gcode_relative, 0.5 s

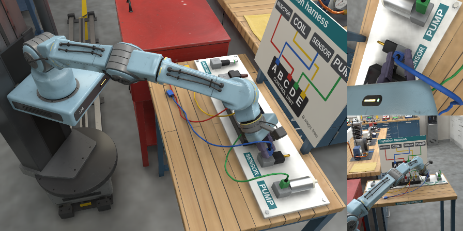R 878 -142 67, 57 -24 -79, -40 -92 -1, 23. Base. Camera 785 -686 744, -22 64 -73, 95 33 1

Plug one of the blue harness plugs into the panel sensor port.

G91 G1 X0.6 Y0.0 Z-10.1 A0.0 B0.0 C0.0 S0.0
